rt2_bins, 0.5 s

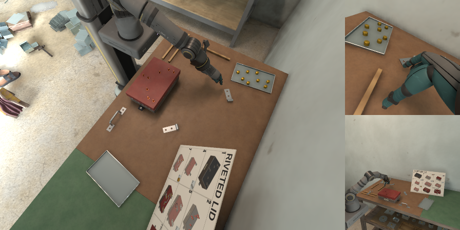R 614 -60 37, 6 32 -95, 98 -21 -1, 56, tips 13 -8 104, 13 85 105, 5 37 62. Base. Camera 677 -535 702, -19 29 -94, 85 52 -1

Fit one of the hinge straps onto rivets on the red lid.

0 121 65 126 112 136 99 123 128 131 127 128 125 125 127 128 128 128 128 128
